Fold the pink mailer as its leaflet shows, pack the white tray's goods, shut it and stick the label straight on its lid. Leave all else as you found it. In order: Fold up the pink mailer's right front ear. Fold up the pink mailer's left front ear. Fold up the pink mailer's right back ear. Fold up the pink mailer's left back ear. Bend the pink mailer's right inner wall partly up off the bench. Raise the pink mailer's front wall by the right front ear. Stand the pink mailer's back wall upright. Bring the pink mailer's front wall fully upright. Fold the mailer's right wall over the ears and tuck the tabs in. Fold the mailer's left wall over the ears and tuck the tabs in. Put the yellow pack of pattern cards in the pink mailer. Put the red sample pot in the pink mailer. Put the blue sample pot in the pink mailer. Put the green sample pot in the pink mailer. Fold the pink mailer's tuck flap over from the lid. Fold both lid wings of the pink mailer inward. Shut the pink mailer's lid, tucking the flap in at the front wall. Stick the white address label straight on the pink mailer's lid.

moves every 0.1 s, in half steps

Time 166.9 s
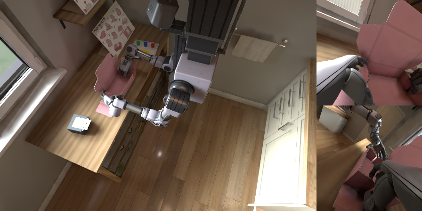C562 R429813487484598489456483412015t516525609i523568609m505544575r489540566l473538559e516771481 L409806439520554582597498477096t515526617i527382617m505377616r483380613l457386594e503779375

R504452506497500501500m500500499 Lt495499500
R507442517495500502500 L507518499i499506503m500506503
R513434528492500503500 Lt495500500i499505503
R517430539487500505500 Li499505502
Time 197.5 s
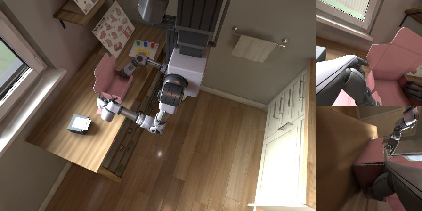C562 R423815492432570521463492407005t514543623i522562624m505564625r488565621l468567609e536782472 L404792424524555580597493476082t515516621i526390623m505449592r488449596l470442600e495780363

Rl499499500 Lt500494502i499507503m500514476r501523464l507537457
Rl499499500 Lt500497501r500505484l501509473
Rl499499500 Lm500501495r500501493
Rl499499500 Lr500500495l500500495
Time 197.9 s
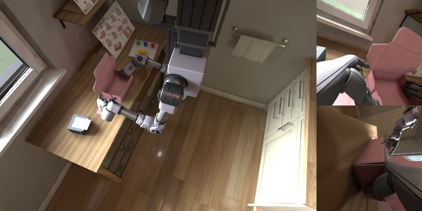C562 R423815492432570521463492408005t514543623i522562624m505564625r488565621l468567609e536782472 L404792424524555580597493476072t515512623i526395625m505456576r489460569l473463563e495780363

Rl499499500
R500500500500500500500l499499500 Lm500500499
Rl499499500
Rl499498500
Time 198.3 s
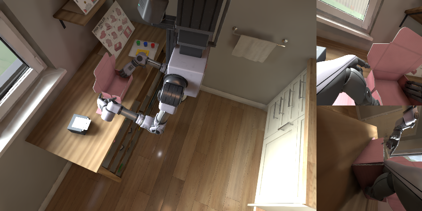C562 R423815492433571521463492407005t515543623i522562624m505564625r488565621l468567609e535782472 L404792424524555580597493476071t515512623i526395625m505456574r489460566l473463560e495780363

Rl499499500
Rt504514494i500496498r500496499l499499500 Lt500496501i500501500
Rt502506498i500498500m500499500r500498499 L499502497499504502500t500491501i500504501
Rt500499500i500500501m500501500r500501500l500501500 L496504494497508505500t499488501i499507501
R499504497i500501500 L494504490494516513500t499488500i499509501
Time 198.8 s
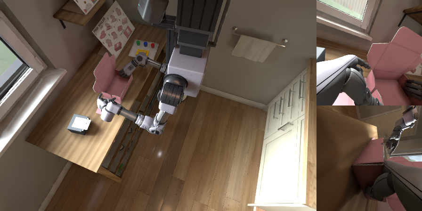C562 R423815492433571521463492407007t515541623i522562625m505564625r488565621l468567609e535782472 L403793423525556579596495473061t515503624i525399626m505456574r489460566l473463560e494780362

R501506498501500503500m500501500r500501500l500501500 L493506488491524518500t500489494i499510500
R500502500501500503500t500500499i500502500m500501500r500501500l500502500 L492508485492526521500t500489490i499510497
R500496500t500499500i500502500m500503500r500502500l499503500 L492508485492526521500t500489486i499510492
R501488498498500499500t500493500i501506500m500506500r500505500l499505500 L494508486490528520500t500496493i499510488
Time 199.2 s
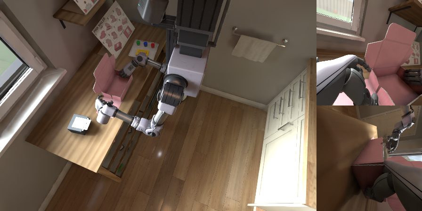C562 R423815492432570521463492408010t514540623i522564625m505566625r487567621l467569609e535782472 L402795420530565570589506456038t515488615i524414623m505456574r489460566l473463560e488778358

R499484497498498495500t501483500i501510500m500509500r499509500l498508500 L494508486490528520500t501497494
R499488497496496485500t501481501i501513501m500511501r499511500l498509500 L494508486490528520500t500499497i500504493
R498496495492494476500t500483501i501513501m500512501r499511500l498510500 L493508488490526520500t500497499i500502500l500500499
R496500494488494470500t500489500i501510500m500509500r499508500l499506500 L493508488490526520500t500500499i500500499
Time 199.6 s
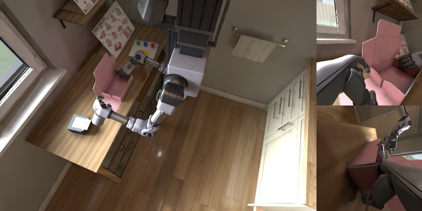C562 R423813491438576518464493407038t515523624i523576625m505576625r487577622l465578610e531781473 L401796417533573560578514439031t516485609i524421612m505456574r489460566l473463560e481775356

R496502494489494468500t500493500i500505500m500504500r500504500l499504500 L494508486490528520500t500499500i500501500
R496504494490494466500i500501500r500501500l500501500 L494508486490528520500t500494499i499506498m500500498r500500498l500499499
R497504492488494465500i500498500m500498500r500498500l500499500 L494508486490528522500t500489498i499511497m500500497r500500497l500500497
R497504492490494471500i500497500l501498500 L494510486490528520500t500501499i500499498m500501500r500500499l500500499
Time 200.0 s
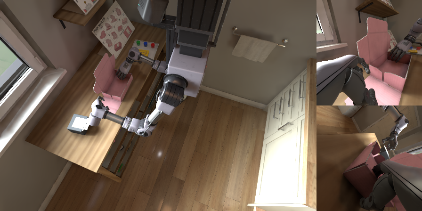C562 R423814488461592507467493406053t515514624i524582625m505582625r486582622l464583610e520779477 L399799413531583546558521422023t515479608i523427611m505456573r489460565l473462558e476773357

R497506492492496476500i500497500m500497500r500498500l501497500 L493510488490528520500m500500502r500500502l500500502
R496508489494498484500 L495510487490528520500t500507501m500500502r500500502
R496510489r500499500 L495510487490526520500
R498514490 L496512485490528520500
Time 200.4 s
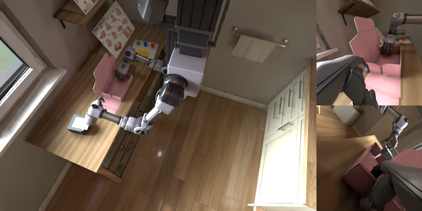C562 R423816486472596503468493406050t515514624i523579625m505579625r486580622l465580610e514777477 L398801410526591533537522410030t515484608i524422610m505457574r489460566l473462560e471771359

R498516495 L495512487490528520500
R497514496 L494512488490528520500
R501512498 L495514487492528521500
R501514498 L496518485492528521500
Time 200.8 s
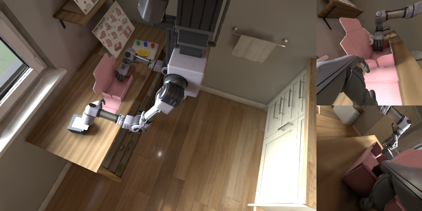C562 R423817485471596502468493406050t515514624i523579625m505579625r486580622l465580610e514776477 L396804407519595524517521404030t515484609i524422610m505457574r489460566l473462560e468769361

Rt500501500 L496520485490526522500
Ri500501501 L497526488490526522500
L498536486490526520500
L497540488491522514500
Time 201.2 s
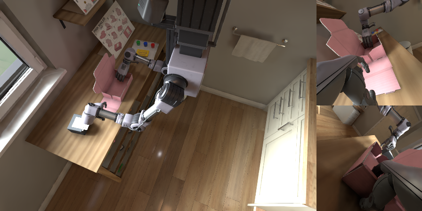C562 R422817485471596502468492406050t515513624i523578625m505579625r486580622l465580610e514776477 L395811403506599513491514401030t515484609i524422610m505457574r489460566l473462560e466768364

Ri500502501 L498536490493514510500
L500524496497508507500
Rt500502501
hold
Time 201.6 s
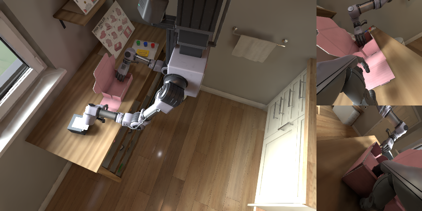C562 R422817485471596502468492406050t515514624i523578626m505579625r486580622l465580610e514776477 L395816402502599510483510402030t515484609i524422610m505457574r489460566l473462560e466768366

Ri500503500
hold
Rt501501500
hold
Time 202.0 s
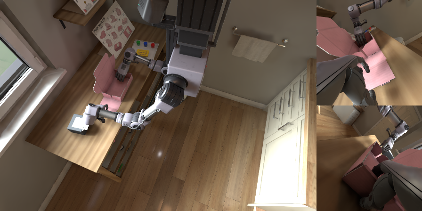C562 R422817486471596503468493406050t515515625i523579625m505579625r486580622l465580610e514776476 L395816402501599510483510402030t515484609i524422610m505457574r489460566l473462560e466768366

L499500497
Rt500501499
hold
hold
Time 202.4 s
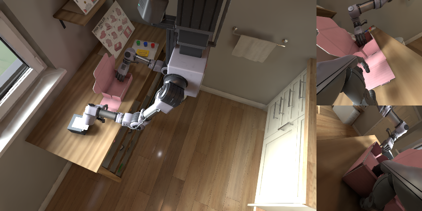C562 R422817485471596502468492406050t515514624i523579625m505579625r486580622l465580610e514776477 L394816402501599510483510402030t515484609i524422610m505457574r489460566l473462560e466768366

hold
L500506500
R503516499 L498514504
R503518499 L498522508
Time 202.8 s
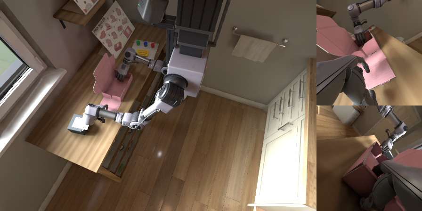C562 R422817486471596502468492406049t515515624i523579625m505579625r486580622l465580610e514776477 L394818402501599510483510402030t515484609i524422610m505457574r489460566l473462560e465768366

L501526512500502500500
Rt500500501i500502501 L507520519
L507508523
L507502521
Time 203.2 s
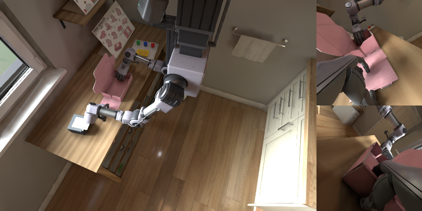C562 R422817486471596502468492406049t515515624i523579625m505579625r486580622l465580610e514776477 L395821407501599510483510402031t515485609i524422610m505457574r489460566l473462560e465768370

L509498518503500499500
L510490516508500497500
R503520499 L508484515511500496500t501498499
L506476514512500497500t501496498
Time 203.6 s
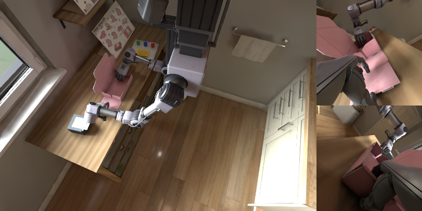C562 R422817485471596502468493406048t515514625i523576625m505579625r486580622l465580610e514776477 L395818408503599514483515403034t515489610i524422610m505457574r489460566l473462560e466768370

Ri501506501 L507472517514500498500t501495497
Rt501501500i501507501 L508472520517500497500t501494497
Ri501508501 L509472522520500496500t502493496
Ri501510501 L513470528522500495500
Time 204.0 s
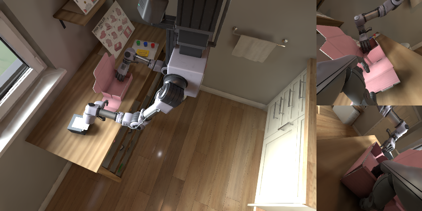C562 R422817485471596502468492406049t515513625i523574625m505579625r486580622l465580610e514776477 L396811410504597525483525405033t515487609i524422610m505457574r489460566l473462560e466768366

Ri501511501 L515474534523500493500t502493496
Rt501504500i501512501 L517484535522500495500t501494497
Rt501505500i501511500 L517492530518500495500
Rt501506500i501512500 L515502520513500495500
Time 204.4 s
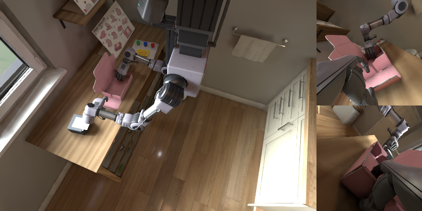C562 R422817486471596502468492406051t515512624i523577625m505579625r486580622l465580610e514776477 L397805415506593536483537409025t517479606i524422610m505457574r489460566l473462560e466768364

Rt501506500i501512500 L508510506t500502500
Rt501506500 L502512486501500498500t499504501
Ri501511501 L497514470498500499500t499505502
L491524458497500501500t499505502
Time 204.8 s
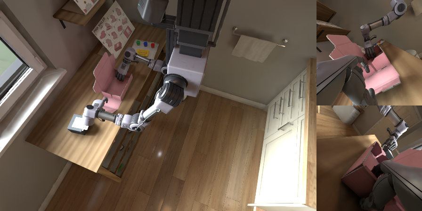C562 R422817487471596503468493406050t515514624i523580625m505579625r486580622l465580610e514777477 L396807412507593536483537409028t516482607i524422610m505457574r489460566l473462560e465768362

Rt501505500 L487530454496498500500
L490530462496498500500
L494526475497500501500
Ri501508500 L500516487
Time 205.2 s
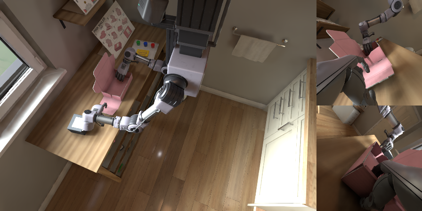C562 R422817486471596502468492406050t515515624i524581626m505579625r486580622l465580610e514777477 L394813405506594534484535408030t515485608i524422610m505457574r489460566l473462560e463766360

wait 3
Rt502503500i501507501
Ri501506501 L502502496
L503502495
hold
hold
Ri501506500
hold
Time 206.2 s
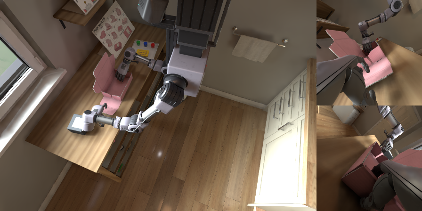C562 R422817486471596502468492406050t515515625i524580626m505579625r486580622l465580610e514776477 L394814405506594534484535408030t515485608i524422610m505457574r489460566l473462560e463766360

L502502496
L504508502502500501500
R506522492 L505512509504500500500
Ri500505500 L507514517510500498500
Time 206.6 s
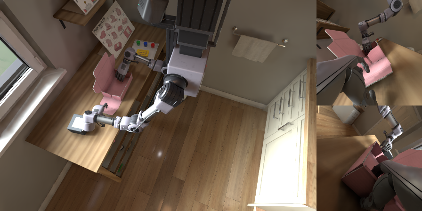C562 R422817486471596502468493406050t515515624i524580625m505579625r486580622l465580610e514776477 L395815407506593537484537409030t515485608i524422610m505457574r489460566l473462560e463766360

L508510520512500497500
L510506520510500498500
Rt502503500 L509498522507500499500
Ri500504501 L510484520
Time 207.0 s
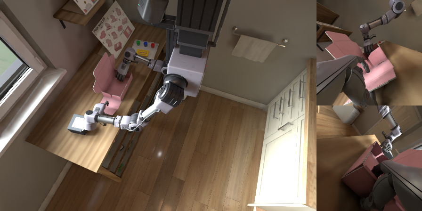C562 R422817486471596503468493406050t515515624i524580625m505579625r486580622l465580610e514776477 L396815412507590543484544412030t515485608i524422610m505457574r489460566l473462560e464766362

L509470518503500499500
L509460518503500499500
R505522494 L509456518503500499500
L511456523
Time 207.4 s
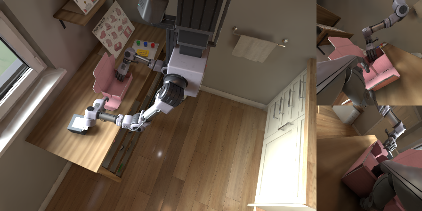C562 R422817486471596502468493406050t515514624i523580625m505579625r486580622l465580610e514776477 L398808416508589544484545412031t515485608i524422610m505457574r489460566l473462560e466768363

Ri500504501 L512458530
L513462537503500499500
L517464544t501500500
L518466546
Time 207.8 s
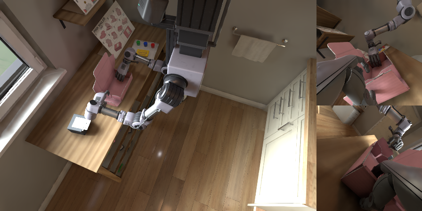C562 R422817486471596502468492406050t515514624i523579626m505579625r486580622l465580610e514776477 L401798426508589546484546413031t515485608i524422610m505457574r489460566l473462560e469770367

L519468549503500499500t501499500
Rt502504499 L520472550505500498500
L520476552505500498500
L521482554505500498500
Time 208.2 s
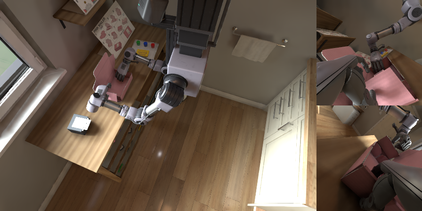C562 R422817486471596502468492406050t515514624i523579626m505579625r486580622l465580610e514776477 L405791437508587548485549414030t516484608i524422610m505457574r489460566l473462560e471771375

Rt502504500 L520488552505500498500
L519494549
L518498542503500499500
L511498523t499500500
